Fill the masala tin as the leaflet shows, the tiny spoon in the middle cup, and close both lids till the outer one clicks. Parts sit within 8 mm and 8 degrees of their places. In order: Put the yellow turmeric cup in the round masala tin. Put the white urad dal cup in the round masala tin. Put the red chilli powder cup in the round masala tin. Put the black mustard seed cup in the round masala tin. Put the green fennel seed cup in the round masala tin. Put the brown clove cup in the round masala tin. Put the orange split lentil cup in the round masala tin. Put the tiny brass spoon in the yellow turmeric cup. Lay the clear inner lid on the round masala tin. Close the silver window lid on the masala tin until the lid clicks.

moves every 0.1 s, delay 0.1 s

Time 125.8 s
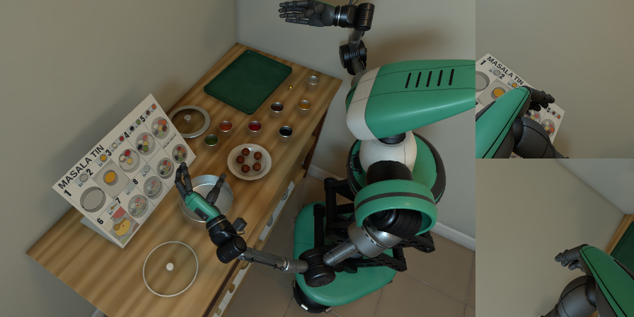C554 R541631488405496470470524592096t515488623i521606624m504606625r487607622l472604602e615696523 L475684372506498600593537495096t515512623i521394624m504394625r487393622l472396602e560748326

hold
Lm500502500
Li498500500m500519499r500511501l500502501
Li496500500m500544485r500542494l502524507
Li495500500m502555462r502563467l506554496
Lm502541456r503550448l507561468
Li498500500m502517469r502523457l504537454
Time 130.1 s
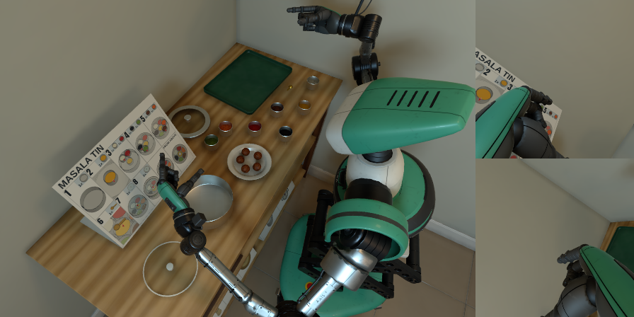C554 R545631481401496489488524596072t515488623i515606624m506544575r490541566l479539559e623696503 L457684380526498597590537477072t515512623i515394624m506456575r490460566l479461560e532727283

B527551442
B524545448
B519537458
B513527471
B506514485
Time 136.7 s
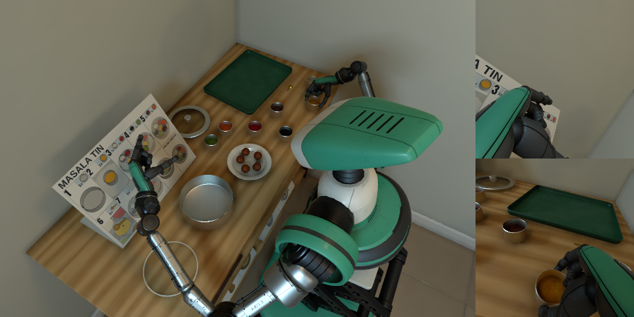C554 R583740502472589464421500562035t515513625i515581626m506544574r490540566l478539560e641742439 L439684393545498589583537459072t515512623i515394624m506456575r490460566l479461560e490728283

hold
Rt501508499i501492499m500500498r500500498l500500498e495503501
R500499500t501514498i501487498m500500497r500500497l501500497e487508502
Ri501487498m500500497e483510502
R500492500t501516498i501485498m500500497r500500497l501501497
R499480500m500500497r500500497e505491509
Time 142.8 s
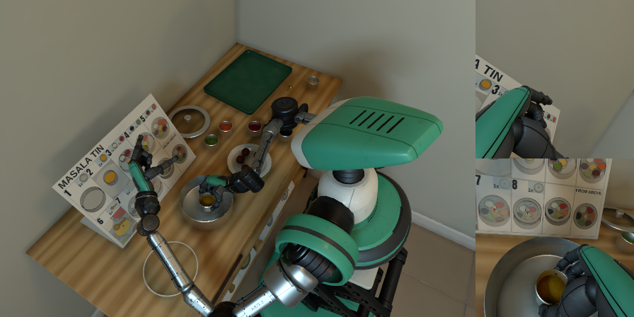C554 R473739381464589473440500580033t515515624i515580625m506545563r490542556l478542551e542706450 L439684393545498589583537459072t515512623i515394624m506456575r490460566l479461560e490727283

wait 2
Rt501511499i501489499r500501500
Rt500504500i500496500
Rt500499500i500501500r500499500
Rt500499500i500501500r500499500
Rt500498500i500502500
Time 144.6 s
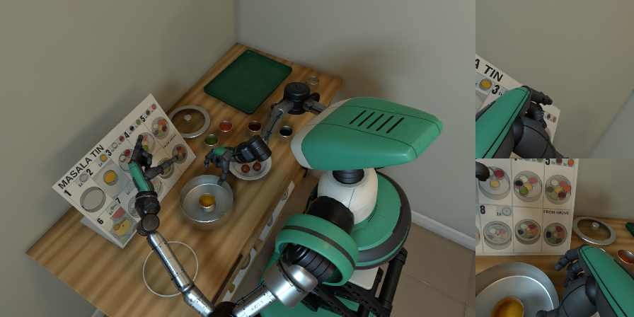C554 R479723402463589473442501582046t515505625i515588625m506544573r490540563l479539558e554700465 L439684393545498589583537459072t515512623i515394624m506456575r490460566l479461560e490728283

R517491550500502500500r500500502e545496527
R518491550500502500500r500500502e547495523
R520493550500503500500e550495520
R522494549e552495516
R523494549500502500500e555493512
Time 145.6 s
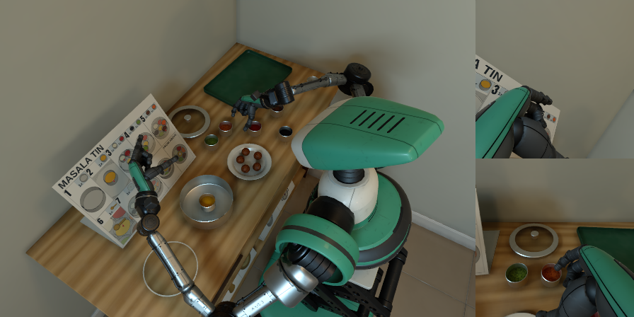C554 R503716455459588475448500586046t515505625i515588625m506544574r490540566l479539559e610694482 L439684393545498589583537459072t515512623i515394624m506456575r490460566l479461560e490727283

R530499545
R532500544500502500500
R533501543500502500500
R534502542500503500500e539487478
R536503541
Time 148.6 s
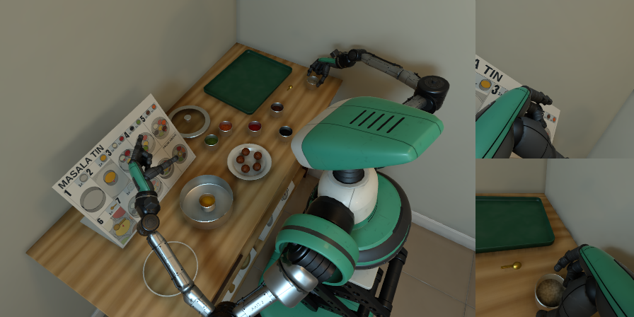C554 R586737535457588482463500593043t515507625i515586625m506544574r490540566l479539559e661683450 L439684393545498589583537459072t515512623i515394624m506456575r490460566l479461560e490727283

Rt500504500i500495500
Ri500495500
Rt500504500i500495500
Rt500499500i500499500
Rt500505500i500495500m500500499r500500499
R500498499t501511499i501490499m500500497r500500497l501500498 L500500498499500500500
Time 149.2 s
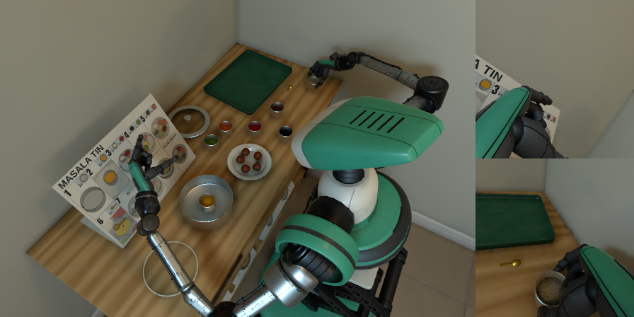C554 R586739535457589483463500593036t515511625i515579625m506544574r490540566l479539559e661684451 L439684393545498589583537459072t515512623i515394624m506456575r490460566l479461560e490727283

R499487499t501515498i501486498 L499500489496501501500
R497476497500499500500m500500497r500500497l501500497 L498500477492501503500
R490471486500493500500t500516498i501484497m500500497r500500497 L496502463488502504500
R481472473500486500500m500500497r500500497l501500497 L495504453484503505500
R475478466500482501500m500500497r500500497 L495505450482504505500
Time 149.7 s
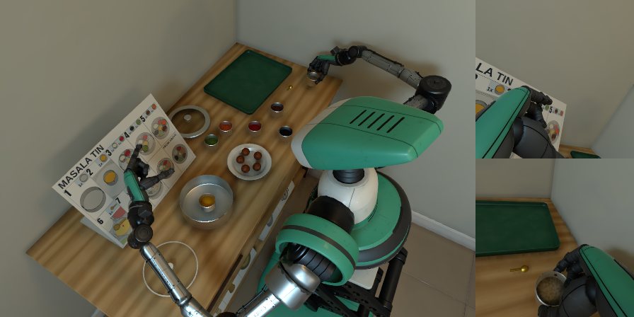C554 R583730531458589480456500590033t515513624i515578625m506544569r490540562l479539556e662682449 L438686382546513588581535452072t515512623i515394624m506456575r490460566l479461560e491722275

R472484463500481501500m500500497r500500497l500500498e500507501 L495508450481504505500e508466472
R472486463499480500500m500500497l500500498 L495511452481504505500e509467476
R472486462499480500500 L495513452481504505500
R472487462499480500500m500500497r499501498l500501498 L495516452482504505500
R471488462500480501500 L495519453482504505500
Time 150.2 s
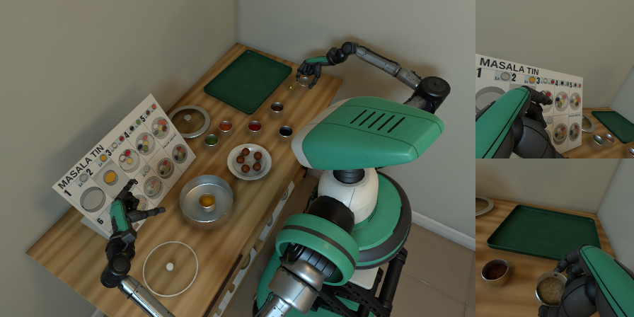C554 R569722511468589467428500569033t515513624i515577625m506544565r491540558l479539553e661684450 L435692355549545575575523438072t515512623i515394624m506456575r490460566l479461560e496705261

R471488462500481501500 L495521455481504505500
R471489461499481500500m500501499r500502499l500501499 L496523456481504505500
R472491461499480500500 L496524458481504505500
R471492461499480500500e483505519 L496524460482504505500
R471492461500481500500e482505519 L497520468485503504500
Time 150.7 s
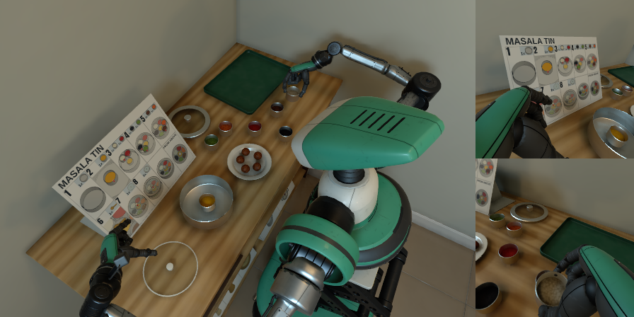C554 R554716490482589457408500539033t515513624i515577625m506545563r490542556l478541551e656685457 L432705331547571552569508428072t515512623i515394624m506456575r490460566l479461560e499697257

R471493461500481500500e479503520 L499515477489503502500
R471494461499481501500 L500508487494502501500
R471495460499481500500
R471495460500481500500
R471496460500481500500 L500500500
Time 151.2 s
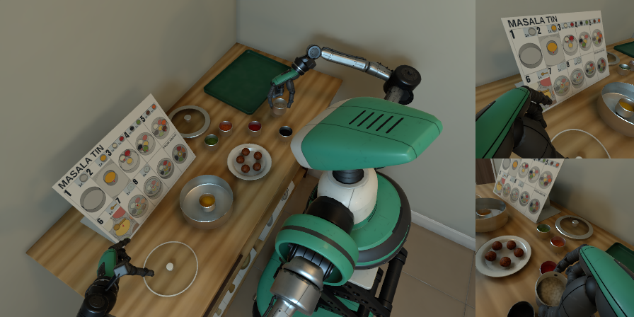C554 R538713468498589454400500504033t515513624i515577625m506545563r490542556l478541551e644686468 L432710322546579541566500425072t515512623i515394624m506456575r490460566l479461560e500697256

R471496460499481501500
R471497460499481501500
R471498460500481500500
R471499460500481500500e451499514
R472500459500481500500
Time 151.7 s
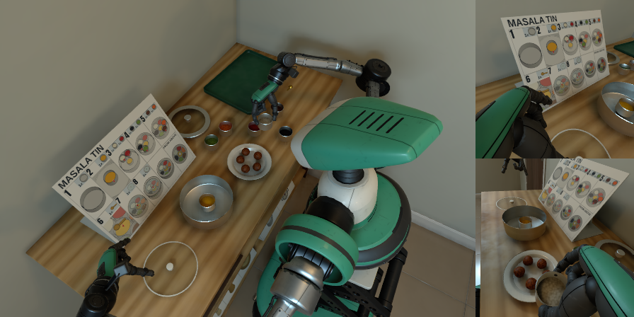C554 R523712447515588456405500468033t515513624i515577625m506545563r490542556l478541551e622688479 L432711322546579541566500425072t515512623i515394624m506456575r490460566l479461560e499696256

R472500459500481501500
R472502459500481501500
R471502460500481501500
R471503459500481500500e442500492
R472503459500481500500e442498487
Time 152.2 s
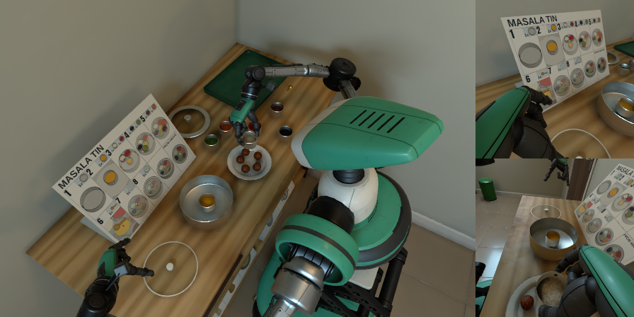C554 R507713426530588464423500436033t515513624i515577625m506545563r490542556l478541551e592689482 L432711323546579541566500425072t515512623i515394624m506456575r490460566l479461560e500696256

R472503459500481500500e442500481
R472505459500481500500e442501475
R472505459500481501500e445500470
R472505459500481501500e448501464
R472505458500481501500e451500458
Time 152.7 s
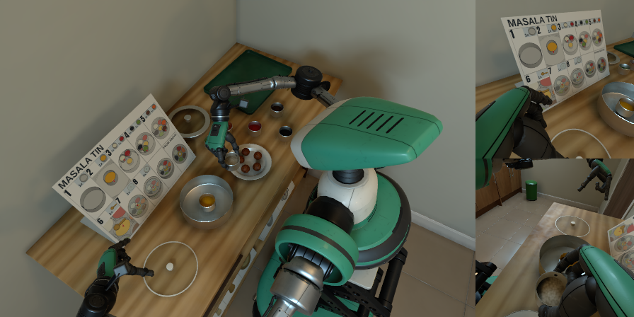C554 R492715405541588477451500413033t515513624i515577625m506545563r490542556l478541551e561688471 L431711322546579541566500425072t515512623i515394624m506456575r490460566l479461560e500696256

R473506458500481501500e453499451
R474507459500482500500e457499445
R474507462500483500500e463496440
R479505469501486501500e472493445
R486503478501490501500e482491457
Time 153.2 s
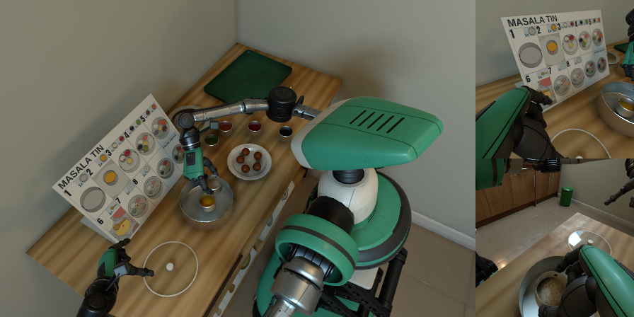C554 R478719384547588491483499402033t515513624i515577625m506545563r490542556l478541551e536688443 L431711322546579541566500425072t515512623i515394624m506456575r490460566l479461560e500696256

R493501490500495501500e491493476
R498500498
R500499501500500501500
hold
R502500499
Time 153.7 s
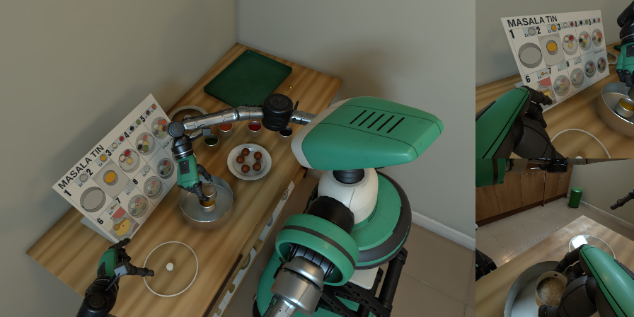C554 R475719380546588495489500401033t515513624i515577625m506545563r490542556l478541551e531685431 L432711323546579541566500425072t515512623i515394624m506456575r490460566l479461560e500696256

R510504498
R519509498
R526512498
R527514498
R519516498
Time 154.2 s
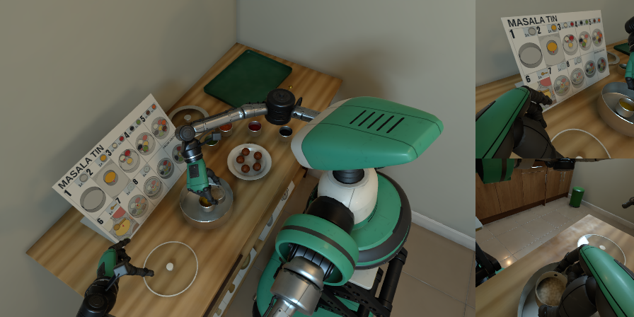C554 R483724379546589495489500401033t515513624i515577625m506545563r490542556l478541551e534688440 L432711322546579541566500425072t515512623i515394624m506456575r490460566l479461560e500696256

R509517499
R503519500e501507502
R500521500e500507500
R500522500e500509499
R501521500e500510499
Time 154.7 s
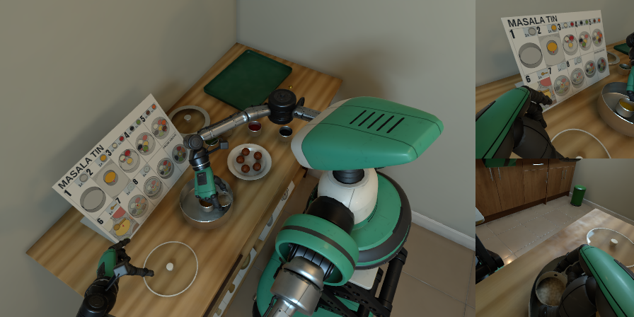C554 R487734379546588495489500401033t515513624i515577625m506545563r490542556l478541551e537693445 L431711322546579541566500425072t515512623i515394624m506456575r490460566l479461560e500696256

R500512500
R500505500
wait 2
Rt500512499i501489499l500501500
Rt500504500i500496500 L500500500
Rt500499500i500501500l500499500
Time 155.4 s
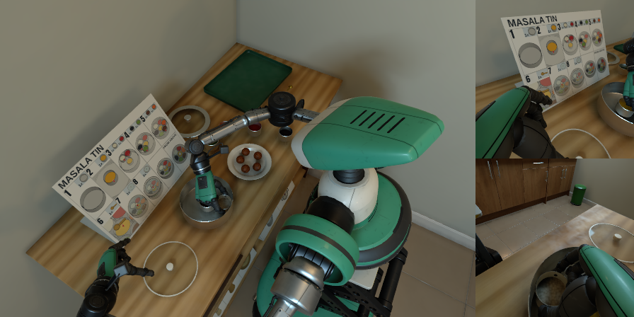C554 R487739378546589495489500401034t515512624i515578625m506545563r490542556l478542551e537695445 L432711322546579541566500425072t515512623i515394624m506456575r490460566l479461560e500696256

Rt500499500i500501500l500499500
Rt500498500i500502500
Ri500502500
R501498500
R501489500i500502500m500500502r500499501l501500501
R498479500t500499500i500504500m500499506r500497503
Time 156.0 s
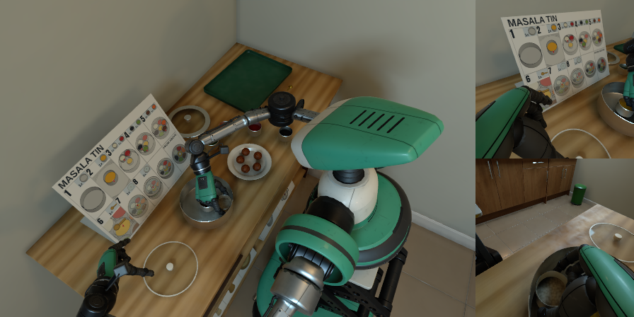C554 R487738378546589495489500401038t515509624i515581625m506545563r490542556l478541551e537695445 L432711322546579541566500425072t515512623i515394624m506456575r490460566l479461560e500696256

R490470499t500496500i500507500r500498506l501499505
R480467497500500501500t500496500m500500506l500499504
R469475495500500503500m500500506r500500503
R462486494501500504500r500500502l500500504
R474491496m500500503r500500502
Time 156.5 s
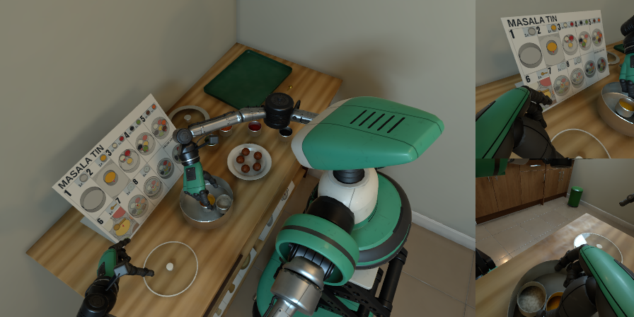C554 R477725377544590495489499401045t515506624i515588625m506544572r490540562l478539556e533689437 L432711322546579541566500425072t515512623i515394624m506456575r490460566l479461560e500696256

R493491498r500500502l501499502
R516492503500500499500r500500502l501500501e507495522
R535495506499500497500r500500502e515499544
R537497506499500497500l500500501
R528499504
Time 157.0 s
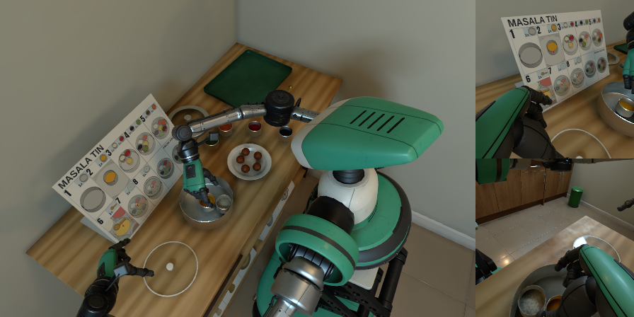C554 R481721378545589495489500401046t515505624i515588625m506544574r490540566l479539559e533686437 L432711322546579541566500425072t515512623i515394624m506456575r490460566l479461560e500696256

R515499501500500498500
R506500500
hold
hold
hold
R501496499e500504498 L501496500
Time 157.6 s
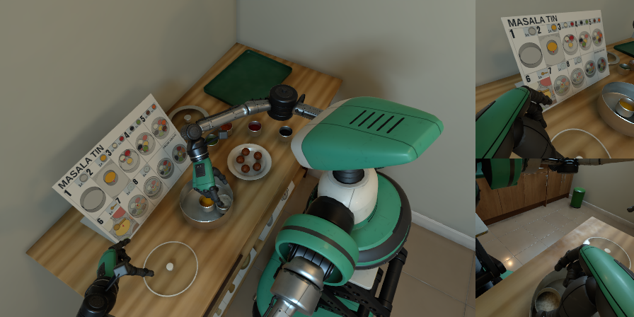C554 R487721379547588495489500401046t515505624i515588625m506544574r490540566l479539560e536687445 L431711322546579541566500425072t515512623i515394624m506456575r490460566l479461560e500696256

R501489499500500501500e501508494 L501489499500500501500e500497501
R501481499e503504489 L501481499e500493503
R501476499e504496485 L502476499e500487504
R502473499e504490483 L502473499e499485505
R501472499e503487483 L501472500500500500500e497486507
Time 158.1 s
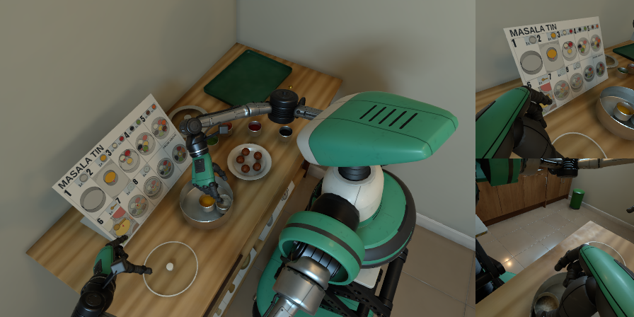C554 R487713378546589495489500401046t515505624i515588625m506544574r490540566l479539560e537688441 L432703322545579541566501425072t515512623i515394624m506456575r490460566l479461560e500692257

R500475500e503485485 L499475501e498487507
R500479500e503484487 L499479501e499487506
R500480500e503483488 L500480500e499487506
R500480500e503482488 L501480500e499486506
R500480500e503482488 L500480500e500485506
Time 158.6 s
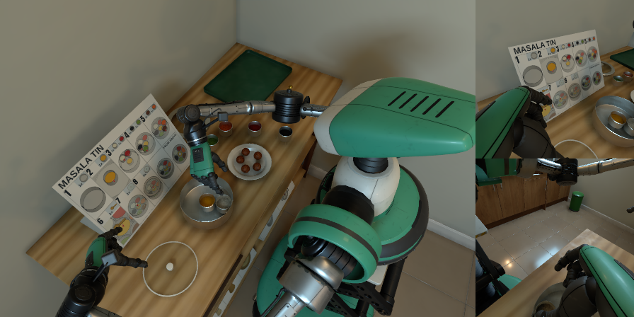C554 R487700378546589495489500401046t515505624i515588625m506544574r490540566l479539560e539680433 L432690322546579541566501425072t515512623i515394624m506456575r490460566l479461560e498685261

R500481500e503482488 L500481500e500485506
R500481500e503482488 L500481501e500485506
R500480500e503481487 L500481501e499484506
R500480501e503481487 L499481500e499483507
R500482500e503482486 L499483500e499484507
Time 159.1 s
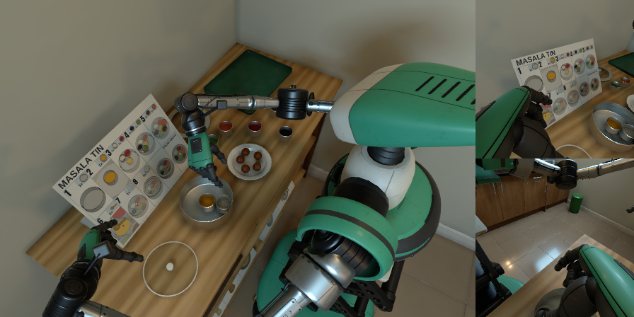C554 R487690378546589495489500401046t515505624i515588625m506544574r490540566l479539560e541670427 L432679322546579541566501425072t515512623i515394624m506456575r490460566l479461560e498677264

R500488500e503485487 L500488500e500487506
Re501494490 L500495501499500499500e500495505
Le499501504
hold
hold
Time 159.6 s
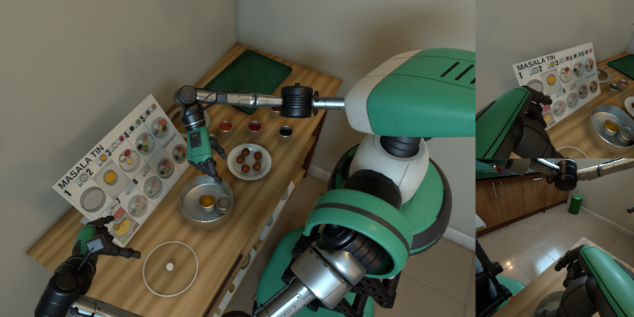C554 R487685378546588495489500401046t515505624i515588625m506544574r490540566l479539560e542665422 L432675322546579541566500425072t515512623i515394624m506456575r490460566l479461560e498672267

R500498500
R501499500
R504501508500502500500
R507504520500505500500e509510523
R510508534500508500500e517510539
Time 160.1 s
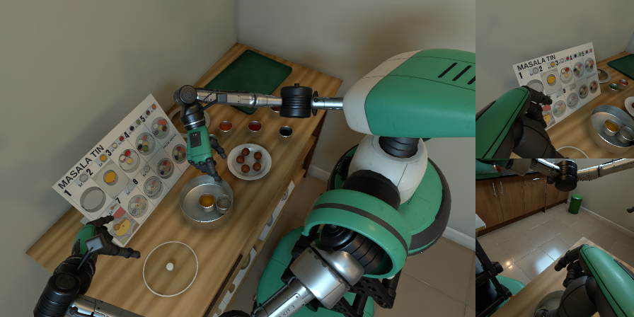C554 R487685380546589495488500401046t515505624i515588625m506544574r490540566l479539560e543666423 L432675322546579541566500425072t515512623i515394624m506456575r490460566l479461560e498672267

R514511544500510500500e525507550
R516514548500511500500e532504553
R517515549500512500500e534506547 L501499500
R517516548499512500500e535510539
R516517548499513500500
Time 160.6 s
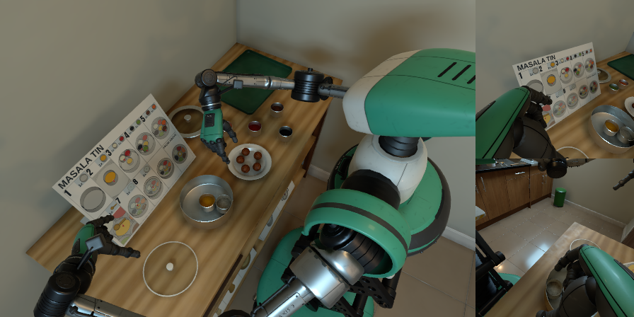C554 R495692402543589487470500405046t515505624i515588625m506544574r490540566l479539560e557670447 L432675323546579541566500425072t515512623i515394624m506456575r490460566l479461560e498672267

R516519548500513500500
R516520547501512501500
R516522546501511501500
R515523546500512500500
R515525545500512500500
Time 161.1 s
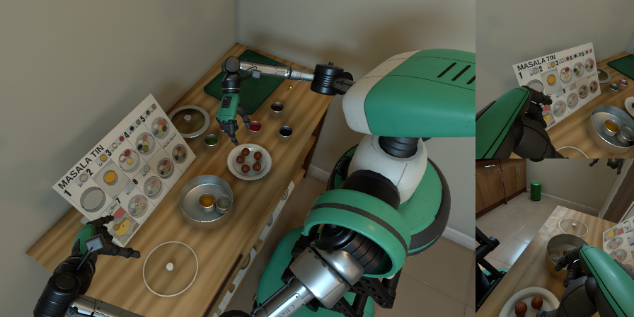C554 R503702426538590477449500414046t515505624i515588625m506544574r490540566l479539560e576676461 L432674322546579541566500425072t515512623i515394624m506456575r490460566l479461560e498672267

R515526544501512500500
R515527544501512501500
R515527543501512501500
R514528542501512500500
R514527540501511500500
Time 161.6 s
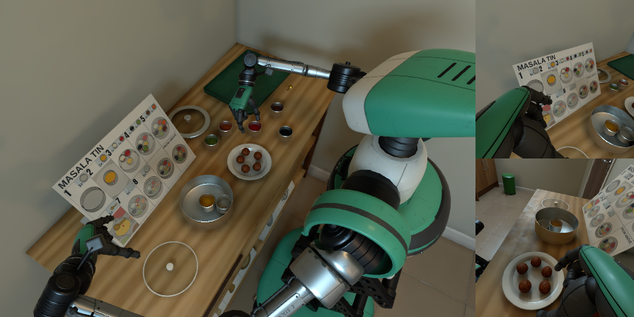C554 R511716450531590470431500428046t515505624i515588625m506544574r490540566l479539560e592680467 L431674322546579541566500425072t515512623i515394624m506456575r490460566l479461560e498672267

R512523533501509500500
R508517524501507500500
R504510513500504500500
R502503505
hold
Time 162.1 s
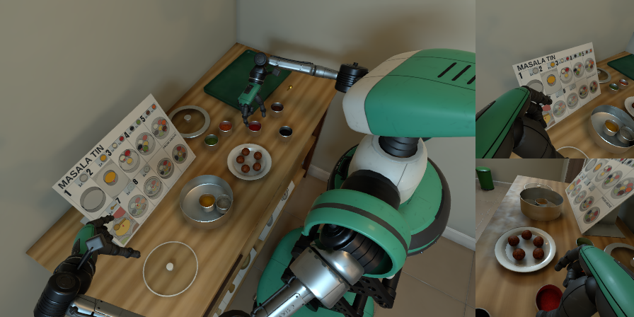C554 R517727465526590466421500439046t515505624i515588625m506544574r490540566l479539560e598681467 L432674322546579541566500425072t515512623i515394624m506456575r490460566l479461560e498672267

hold
R500507499501501501500
R499514500
R500519500
R500520500t500502500i501497500
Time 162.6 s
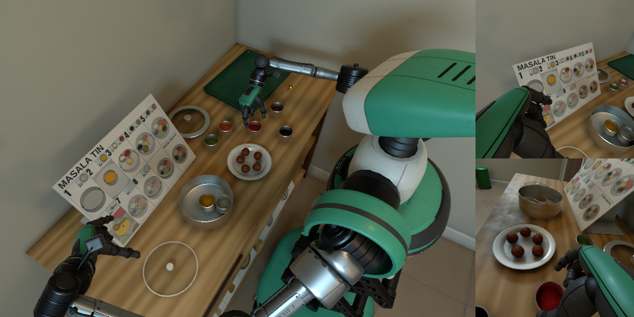C554 R517730465525591466420500440046t515505624i515588625m506544574r490540566l479539560e598682467 L432674322546579541566500425072t515512623i515394624m506456575r490460566l479461560e498672267

R500519499t500505500i501495500 L500500500
R500515499i500495500
R500508500t500504500i500495500
Rt500504500i500495500
Rt500504500i500495500
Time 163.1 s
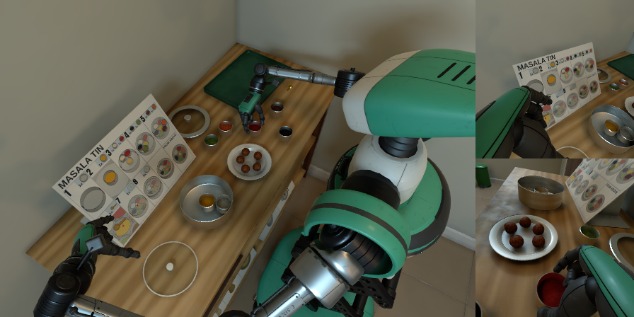C554 R517739465525591466420500440038t515510624i515582625m506544574r490540566l479539560e597685465 L431675322546579541566500425072t515512623i515394624m506456575r490460566l479461560e498672267

Ri500495500
Rt500501500i500498500
Rt500507499i500493499m500500499r500501499l500500499
R500497500t501513499i501488499m500500497r500500497l501500497
R500487500t501514498i501486498
R498476497500501500500t501516499i502484498m500500497r500500497l501501497
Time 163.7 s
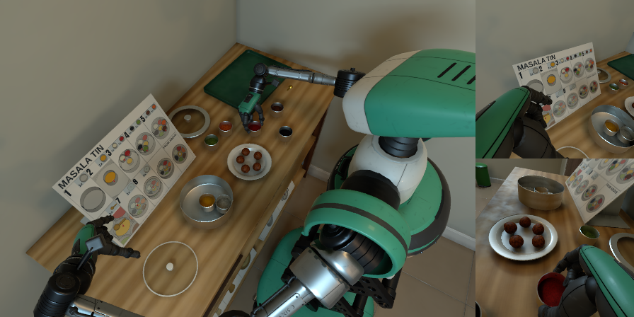C554 R516739465525591466420500440033t515513624i515578625m506544573r490540565l479539559e597685465 L431675322546579541566500425072t515512623i515394624m506456575r490460566l479461560e498672267

R492471483500503500500t501516498m500500497r500500497l501500497
R486471467500505500500m500500497r500500497l500500498e506494504
R481476457500507500500m500500497r500500497l500500498
R479481453499508500500
R478485451499508500500m500500497r500501497l500501498
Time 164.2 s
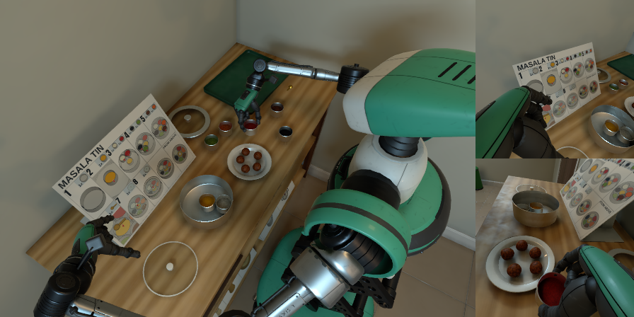C554 R511725453523591465416500446032t515513624i516577626m506544568r491540560l479539555e599682467 L432674322546579541566500425072t515512623i515394624m506456575r490460566l479461560e498672267

R478487451500508500500
R477489450500508501500m500500497l500501498
R478491450499508501500m500501498r499501499
R478492450499509501500e482503493
R477494450500509500500
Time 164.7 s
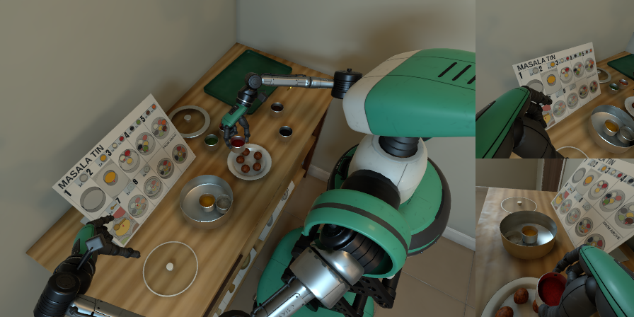C554 R498719427518591462409500459033t515513624i516578626m506544564r490541557l479541552e593686464 L431675322546579541566500425072t515512623i515394624m506456575r490460566l479461560e498672267

R477495450500508500500m500500499r500501499l500501499
R477497449500508501500
R477500449500508501500
R478501450500508501500
R478502451500508501500
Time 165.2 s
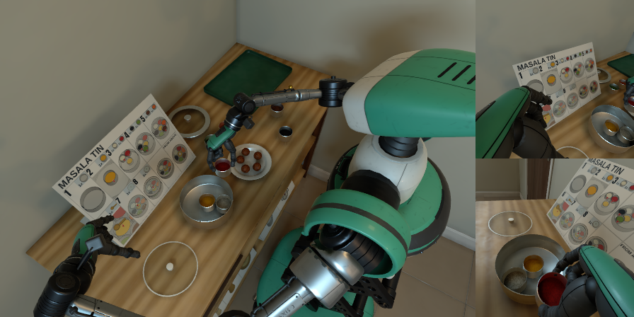C554 R485718400512591459404500473033t515513624i516578626m506545563r490542556l478542551e580688456 L431674322546579541566500425072t515512623i515394624m506456575r490460566l479461560e498672267

R479503453500508500500
R483504462500507500500
R488503473500505501500
R494502486
hold
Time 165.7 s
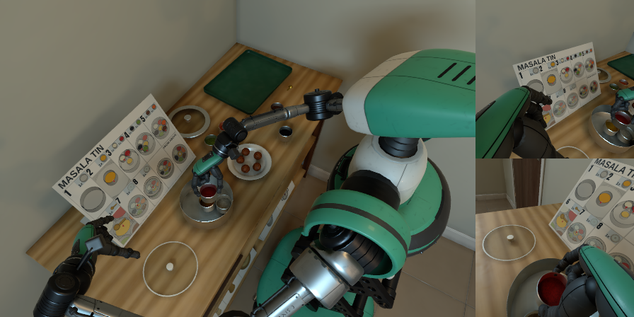C554 R474719378506590458401500485033t515513624i516578626m506545563r490542556l478542551e568691444 L431675322546579541566500425072t515512623i515394624m506456575r490460566l479461560e498672267

hold
hold
R504504492501501500500
R507510484e499502496
R509514479502500500500e499504494
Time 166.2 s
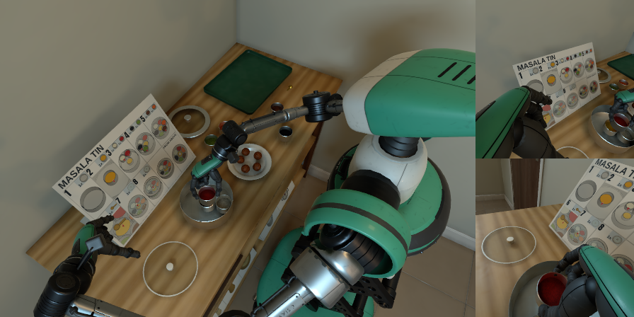C554 R474720376506591458401500486033t515513624i516578626m506545563r490542556l478542551e567692443 L431674323546579541566500425072t515512623i515394624m506456575r490460566l479461560e498672267

R509514480
R506515486
R503516494
R501519499
R501522500
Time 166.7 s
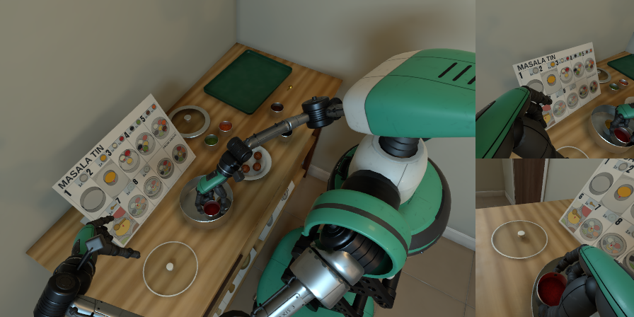C554 R477729368506591460401500486033t515513624i516578626m506545563r490542556l478542551e568695440 L431675322546579541566500425072t515512623i515394624m506456575r490460566l479461560e498672267

R500523500
R500520500
R500512500
hold
hold
